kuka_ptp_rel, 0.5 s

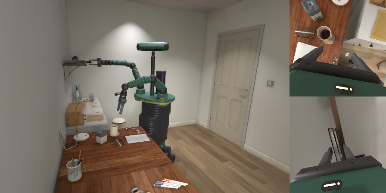R joints 97 26 72 80 32 2 35, 582 -617 692, 90 -44 0, 1 2 -100, 42. L joints 19 56 49 69 -41 58 4, 661 111 211, 21 -10 -97, -42 -91 0, 110. Torso joints 632. Base. Camera 1615 1393 724, -70 -68 -22, -70 72 2

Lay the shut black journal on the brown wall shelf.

R: PTP_REL {A1 2.77, A2 -5.80, A3 -1.75, A4 -2.65, A5 1.52, A6 6.32, A7 4.00}
L: PTP_REL {A1 -0.44, A2 0.33, A3 -0.13, A4 -0.64, A5 -0.08, A6 0.30, A7 -0.01}
